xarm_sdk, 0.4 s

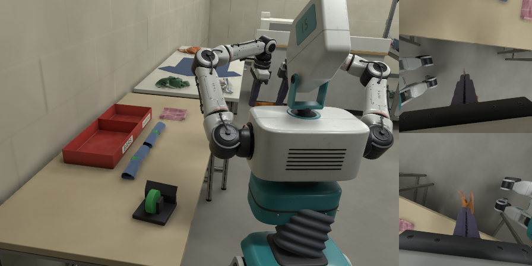R 486 -68 287, 14 12 -98, -99 1 -14, 2. L 487 51 287, 14 7 -99, 99 -1 14, 2. Base. Camera -870 425 770, 90 -10 -42, -9 -99 5
right.set_servo_cartesian([486.0, -68.3, 286.9, -171.9, 7.0, -89.4])
right.set_gripper_position(14)
left.set_servo_cartesian([486.8, 50.9, 286.7, 172.1, -4.2, 90.2])
left.set_gripper_position(13)
base.move(0.0, 0.0, 0.0)

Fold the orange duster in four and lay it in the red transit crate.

right.set_servo_cartesian([485.9, -68.2, 287.0, -171.9, 6.8, -89.5])
right.set_gripper_position(0)
left.set_servo_cartesian([487.0, 51.9, 286.7, 172.0, -4.1, 90.1])
left.set_gripper_position(0)
base.move(0.0, 0.0, -9.8)
